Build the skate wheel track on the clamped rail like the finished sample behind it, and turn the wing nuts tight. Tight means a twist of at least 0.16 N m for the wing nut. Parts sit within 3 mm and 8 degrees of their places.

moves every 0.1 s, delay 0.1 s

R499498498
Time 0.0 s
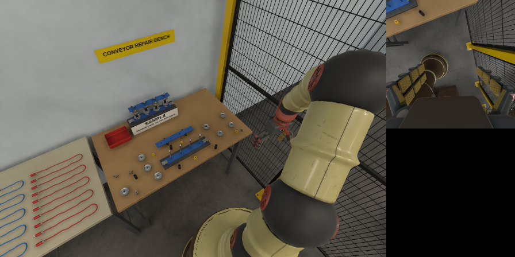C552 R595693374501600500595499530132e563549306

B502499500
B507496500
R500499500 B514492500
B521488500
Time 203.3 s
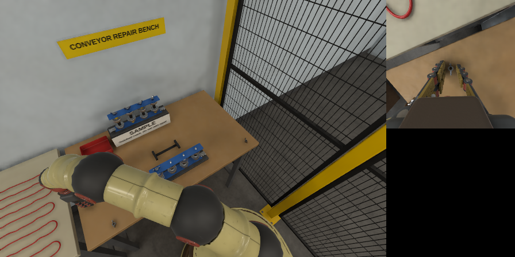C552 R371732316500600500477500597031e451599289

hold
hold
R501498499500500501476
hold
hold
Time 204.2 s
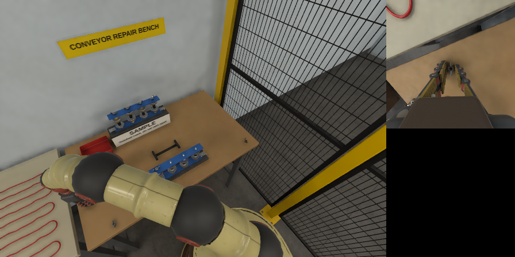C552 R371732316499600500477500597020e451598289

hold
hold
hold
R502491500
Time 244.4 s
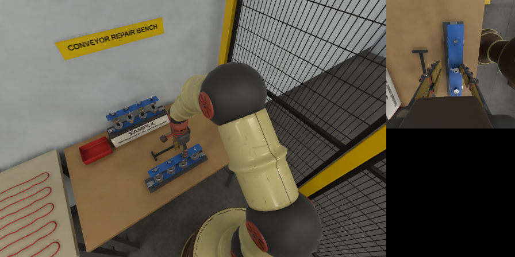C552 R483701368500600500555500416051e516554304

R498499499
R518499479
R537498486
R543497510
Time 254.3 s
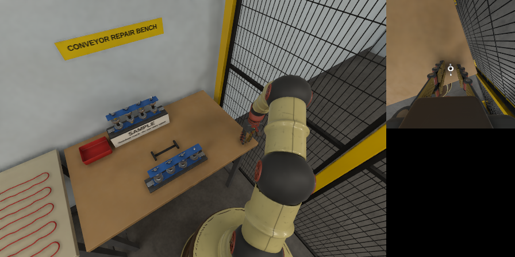C552 R583732407500600500598500520031e565584340

hold
hold
hold
hold
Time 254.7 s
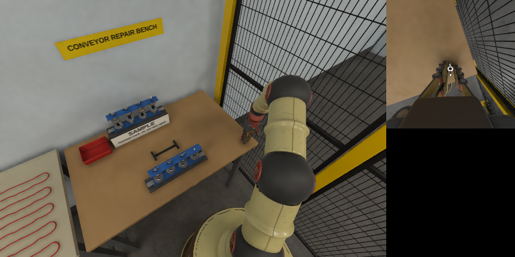C552 R583732408500600500598500520014e565584340

hold
hold
R500496499
R500484499
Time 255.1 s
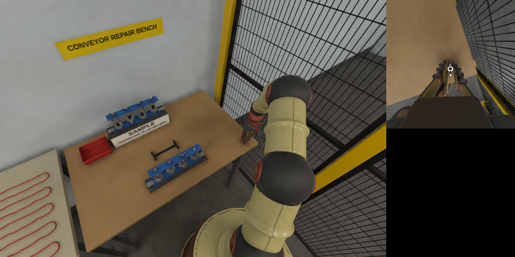C552 R583732408500600500598500520014e565584340

R499471498500499500500
R495465497500495500500
R489467494500490500500
R482474493500485500500
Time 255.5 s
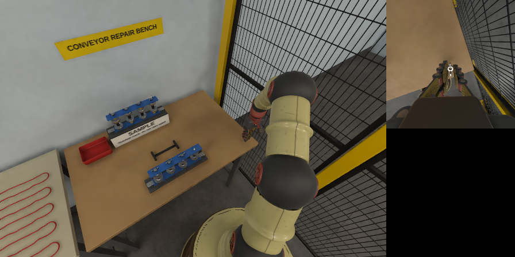C552 R583723407500600500597500523014e563578336

R477480491500482500500
R474485489500482500500
R473486488500482500500
R473486487500481500500
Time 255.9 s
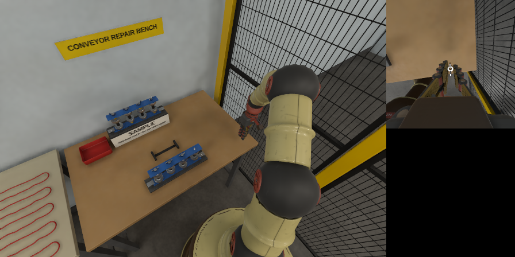C552 R573714403500600501587500549014e556569329

R473485488500481500500
R473486488499482501500
R473487488499482501500
R473487488500482501500
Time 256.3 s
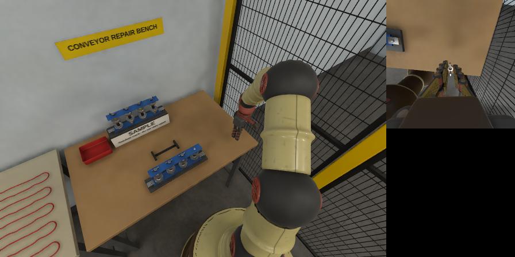C552 R561708399500600500570500571014e550564324

R472486488500481500500
R473486488500481500500
R473486488500482500500
R473486488499482501500
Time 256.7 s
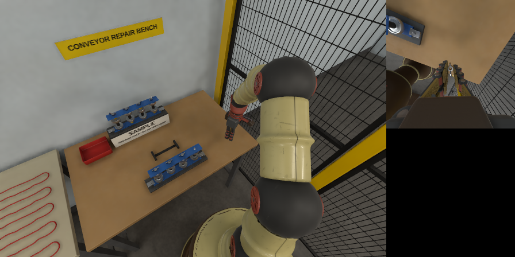C552 R550703394500600501548499588014e544559318

R473486488499481501500
R473487489500481501500
R473487488500482500500
R473487488500482500500
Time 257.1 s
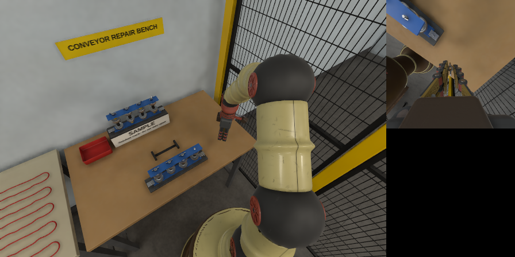C552 R540698390500600500525500597014e541556314

R473488487500482501500
R473489488500481501500
R473491488499481500500
R472493488499482500500
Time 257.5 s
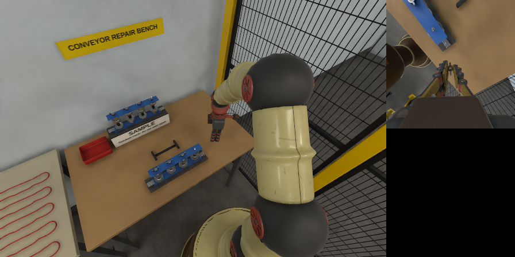C552 R526693385500600501494499600014e535552308

R472496488500482501500
R472497487500481501500
R472498487500481501500
R472500488500482501500
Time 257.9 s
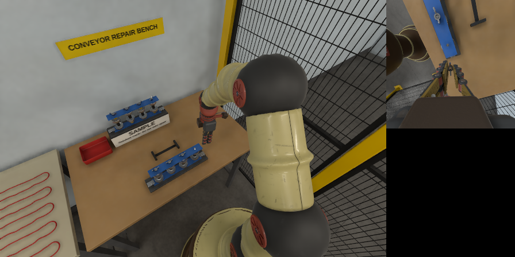C552 R516692381501600500470500595014e531551305

R473503488500483501500
R479509490500487501500
R486513493500492501500
R494509496
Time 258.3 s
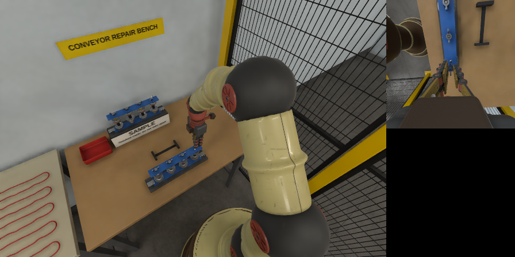C552 R503695376500600500447500585014e526552306

R499502499
R502498499500500500500
R502498499
hold
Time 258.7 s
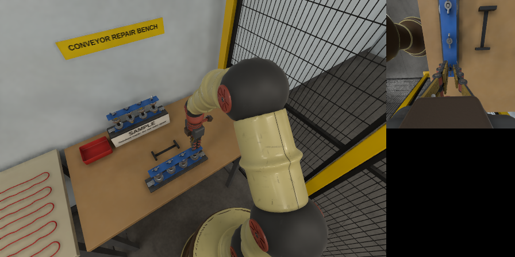C552 R502697375500600500445500584014e526552306

hold
hold
hold
R503498500
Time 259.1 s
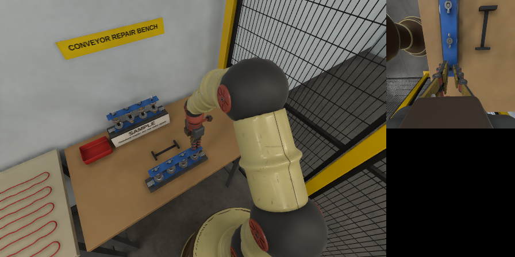C552 R502697375500600500445500584014e526552306

hold
hold
R501499499
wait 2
R501499500
R501500500
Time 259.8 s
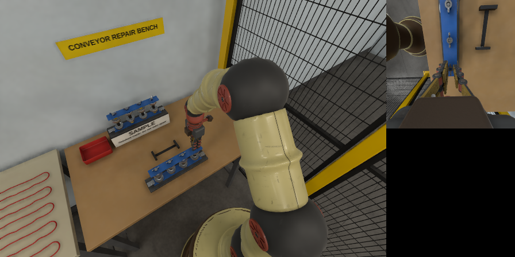C552 R502697376500600500445500584014e526552306

R501501500
R501502499
R501503499
R501504499
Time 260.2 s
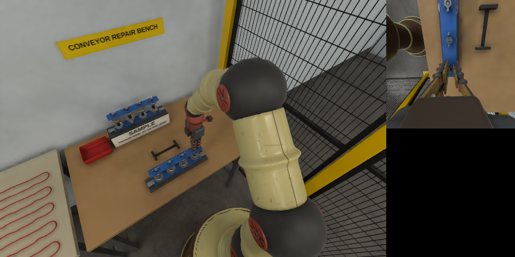C552 R502699376500600500445500584014e525553307

R501504499
R501504499
hold
hold
R501501499500522500500
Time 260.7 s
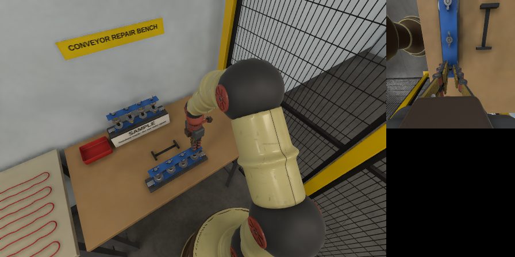C552 R502700376500600500445500584014e525554308

R501501499500544500500
R501501499500552500500
R501501499500553500500
R501500499500554500500
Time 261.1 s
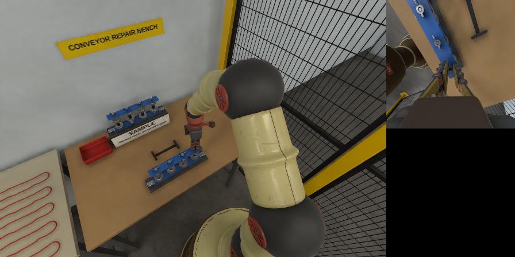C552 R502700376500600500492500600013e525554308

R501500499500554500500
R501500499500553500500
R501500499500553500500
R501500499500554500500
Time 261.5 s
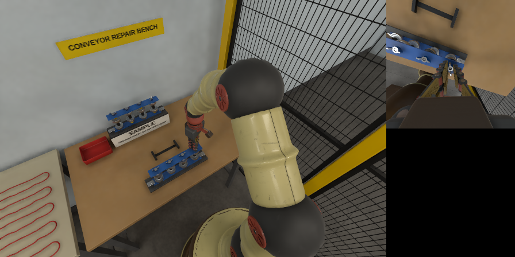C552 R503700376500600500572500569013e525554308

R501500499500554500500
R501500499500554500500
R501499499501554500500
R501499499501553500500
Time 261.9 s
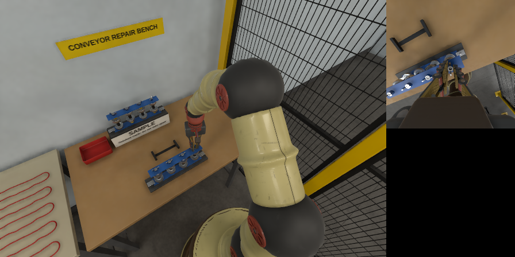C552 R503700376500600500600500507013e525554308

R501499499500553500500
R501499499500553500500
R501499499500550500500
R501499499500531500500
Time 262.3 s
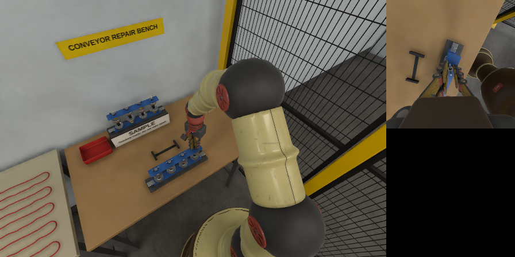C552 R503700376500600500576500434013e525554308

R501499499500511500500
hold
hold
R501499499500500500537
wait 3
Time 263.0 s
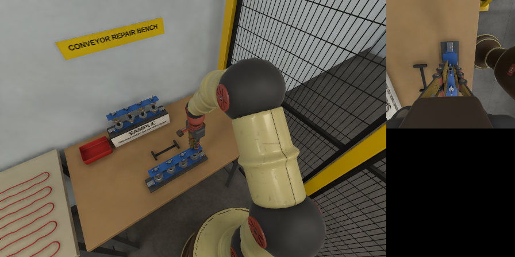C552 R503700376500600500555500416013e526554308

hold
hold
hold
R502498500
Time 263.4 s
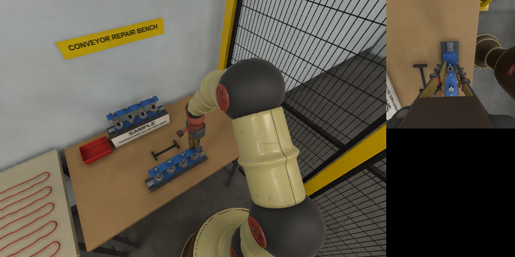C552 R503700376500600500555500416028e526554308

hold
hold
R499498499
R489498497
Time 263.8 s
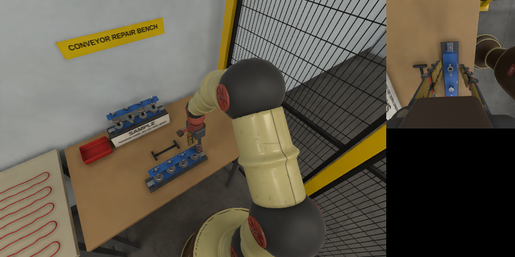C552 R503700376500600500555500416051e525554308

R480498498
R476498512
R481498522
R498499502
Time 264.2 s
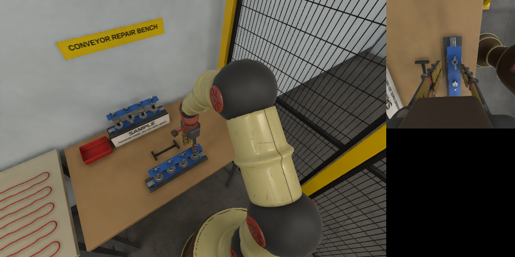C552 R495700379501600500555499416051e521556312

R518498478
R536498484
R542497510
R525499523
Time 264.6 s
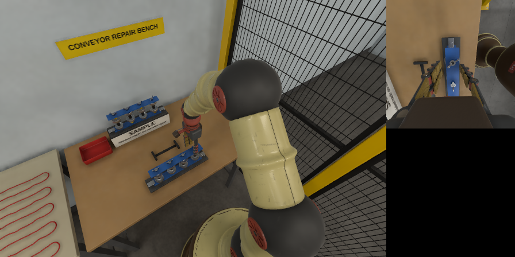C552 R504699376500600500555500416051e527554309

R501501518
R477500497
R464498482
R465496494
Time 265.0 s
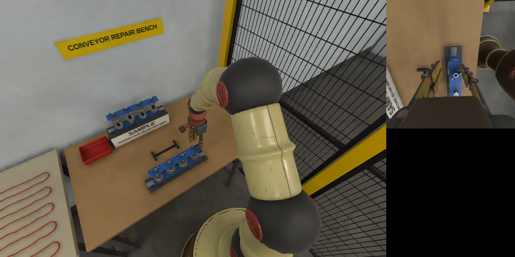C552 R501700378500600499555499416051e523555308

R477497510
R498499498
R518499478
R537498486
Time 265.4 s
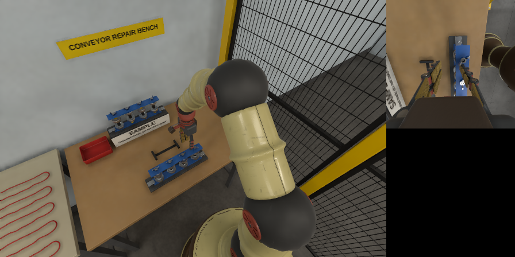C552 R495700379501600500555499416051e522556310

R542497510
R525499522
R501501517
R477500498
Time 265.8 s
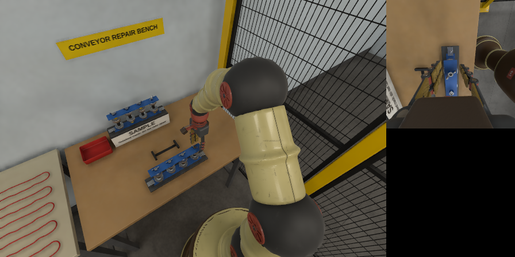C552 R507700381499600500555500416051e526555312

R464498483
R465497494
R476498509
R498499498
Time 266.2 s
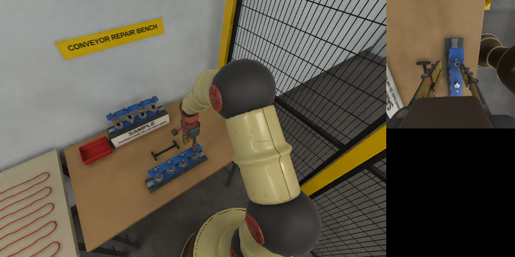C552 R495700380501600500555500416051e521556312

R518499479
R537498486
R543497510
R525499522
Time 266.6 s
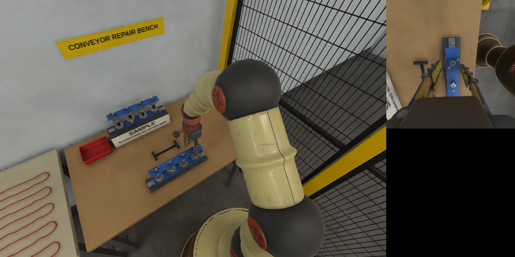C552 R502700375500600500555500416051e525554307

R500501517
R476500498
R464498483
R465497494
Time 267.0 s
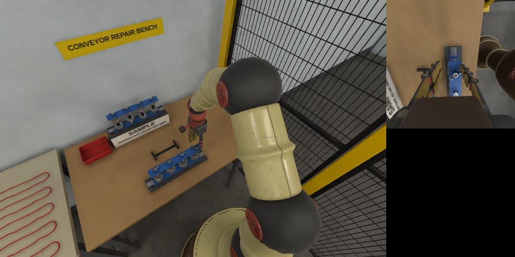C552 R501701379500600499555499416051e523555309

R477497509
R498499498
R518499479
R537498486
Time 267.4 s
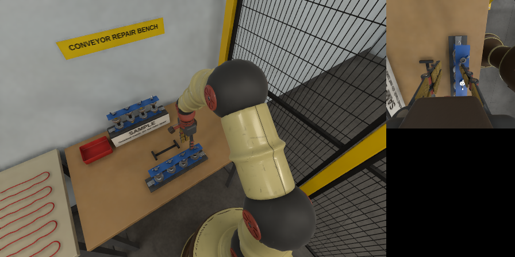C552 R495700379501600500555499416051e522556311

R543496510
R525499522
R500501517
R476500498
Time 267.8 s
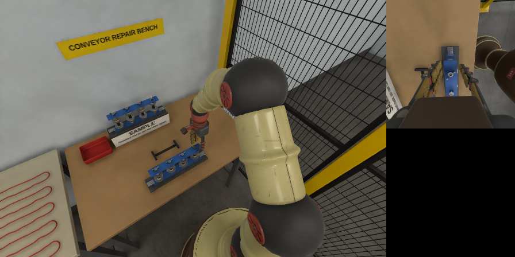C552 R507700381499600500555500416051e526556312

R464498483
R465497494
R477498509
R498499498
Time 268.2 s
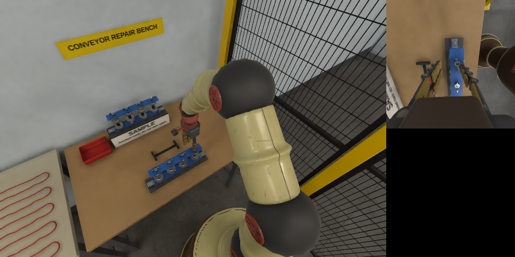C552 R495700380501600500555499416051e521556312

R517499479
R537498486
R543497510
R525499522
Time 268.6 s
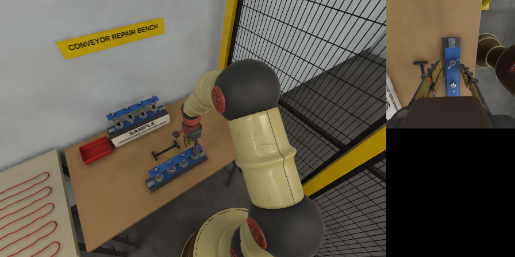C552 R502700375500600500555500416051e525554307

R500501517
R476500498
R464498483
R464496495
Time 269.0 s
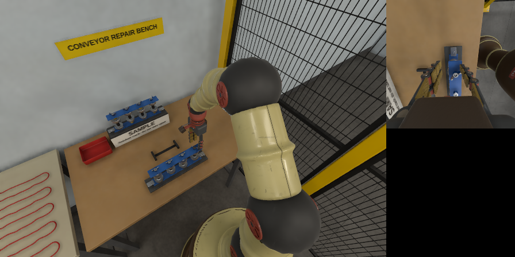C552 R501701379500600499555499417051e523555309

R476497510
R498499498
R518499478
R537498486
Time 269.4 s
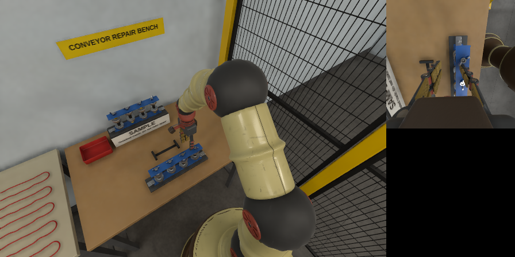C552 R495700379501600500555499416051e522556311

R542497510
R525499522
R500501517
R477500498
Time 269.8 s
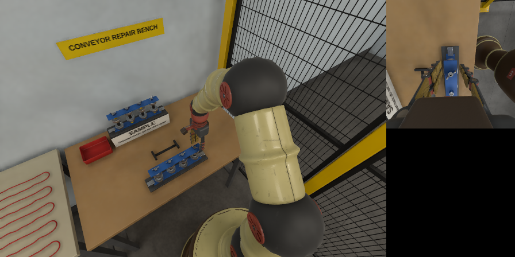C552 R507700381499600500555500416051e526556312

R464498483
R464497495
R476498510
R498499498
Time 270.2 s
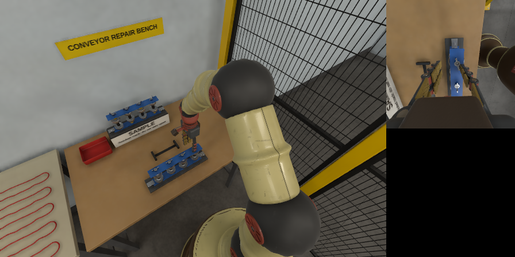C552 R496700379501600500555500416051e522556311

R518499478
R537497486
R543496510
R526499522
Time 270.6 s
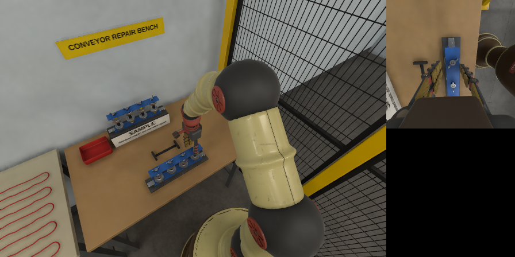C552 R504700376500600500555500416051e527554309

R500501517
R476500498
R468498480
R485497480
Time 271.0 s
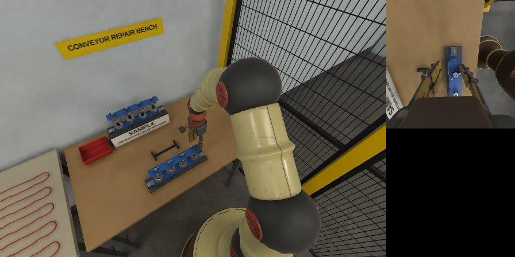C552 R501701379500600499555499417051e523555308

R510498488
R517499497
hold
R502499501
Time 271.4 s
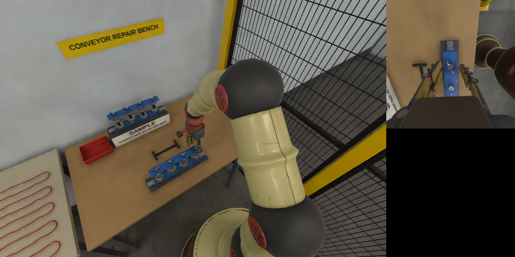C552 R503701376500600500555500416051e525554308

hold
hold
hold
hold
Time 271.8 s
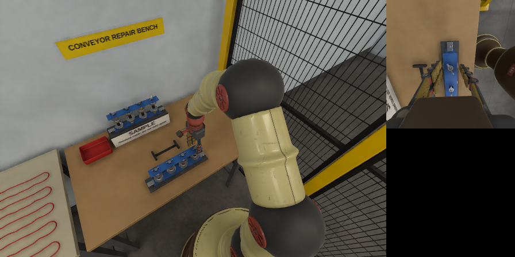C552 R503701375500600500555500416051e526554308

R502498499
hold
R501498499
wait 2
R501499500500500500460
R501500500500500500460
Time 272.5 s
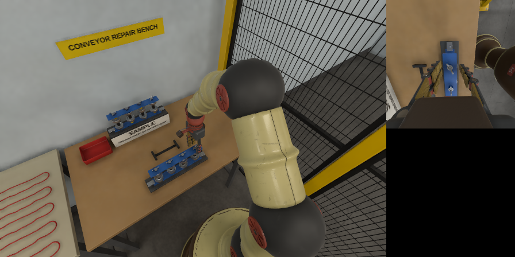C552 R503701375500600500555500416051e525554308

R501500500500500500460
hold
hold
R502498499501500501463
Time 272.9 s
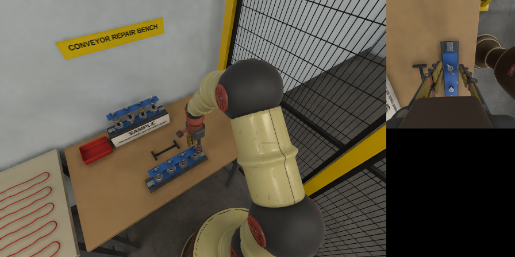C552 R503701376500600500555500416044e525554308

hold
R501498499500503500500
R501498498499515500500
R502498497499528500500
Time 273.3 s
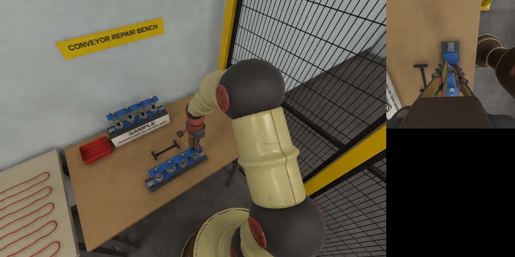C552 R503701376500600500551500414016e525554308

R502498497500534500500
R502498497500534500500
R501498497500522500500
hold
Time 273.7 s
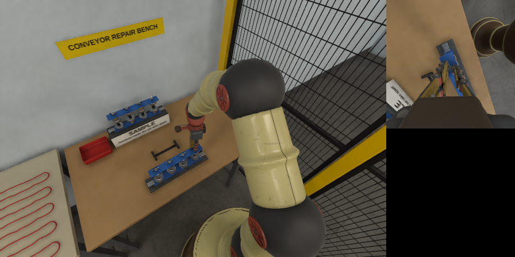C552 R503701375499600500510501400017e526554307

hold
hold
R502498496499503500540
R502497496499503500540
R502497496500503500540
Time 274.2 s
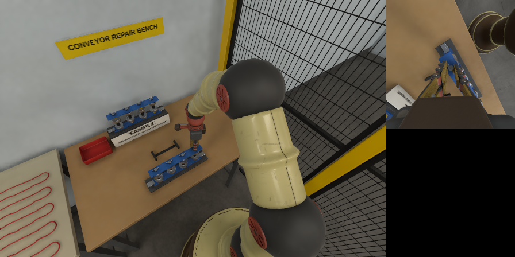C552 R503701375499600501508501400017e526554307

R502496496500503500540
R502497498500502500537
R501496500
R501488501499500500500
